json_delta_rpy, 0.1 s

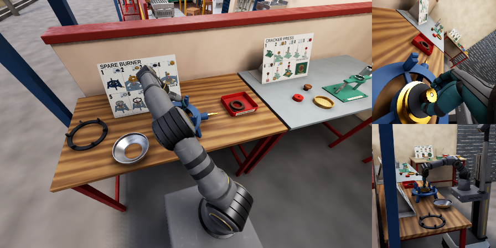R 517 48 961, 0 0 -100, -30 -95 0, 38, tips 13 14 104, 18 65 105, 3 64 105. Base. Camera 14 139 1456, 62 -17 -77, -27 -96 0

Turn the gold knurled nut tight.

{"arm": {"position": {"x": 0.0, "y": -0.4, "z": 0.5}, "rotation": {"roll": 0.0, "pitch": 0.0, "yaw": 7.5}}}
